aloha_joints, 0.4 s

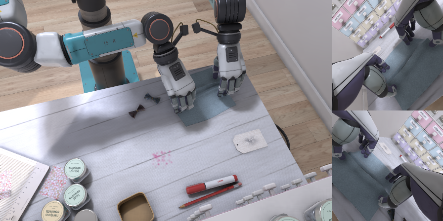R joints 68 3 -87 96 26 -82 73, 472 181 776, 0 0 -100, 94 33 0, 50, tips 16 16 122, 21 81 123, 4 80 123, -13 82 120, -28 83 106. L joints 2 39 4 123 36 -78 12, 456 313 771, 0 0 -100, -99 10 0, 49, tips 15 -16 122, 21 -81 123, 4 -80 123, -13 -81 120, -28 -82 106. Torso joints 327. Camera 823 -4 1405, -45 18 -88, 30 95 5
[0.034, 0.681, 0.077, 2.145, 0.625, -1.357, 0.208, 0.53, 0.015, -0.016, 0.122, 0.021, -0.081, 0.123, 0.004, -0.080, 0.123, -0.013, -0.081, 0.120, -0.028, -0.082, 0.106, 1.179, 0.056, -1.517, 1.674, 0.461, -1.437, 1.270, 0.54, 0.016, 0.016, 0.122, 0.021, 0.081, 0.123, 0.004, 0.080, 0.123, -0.013, 0.082, 0.120, -0.028, 0.083, 0.106, 0.327]

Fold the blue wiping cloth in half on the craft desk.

[0.032, 0.679, 0.075, 2.145, 0.622, -1.353, 0.207, 0.50, 0.015, -0.017, 0.122, 0.021, -0.081, 0.123, 0.004, -0.078, 0.123, -0.013, -0.078, 0.120, -0.028, -0.080, 0.107, 1.173, 0.057, -1.523, 1.662, 0.456, -1.417, 1.259, 0.52, 0.015, 0.014, 0.122, 0.021, 0.080, 0.123, 0.004, 0.078, 0.123, -0.013, 0.079, 0.120, -0.028, 0.081, 0.107, 0.327]
